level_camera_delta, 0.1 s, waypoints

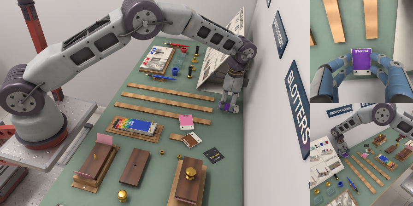R 305 628 734, 0 100 0, 37 0 93, 42, tips 18 -29 147, 18 29 147, -18 29 146, -18 -29 147. Base. Camera 1498, 0 65 76, 100 0 0

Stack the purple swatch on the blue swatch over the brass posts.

R500505500500501500501t500501500i500501500m500499500r500500500 B500501500
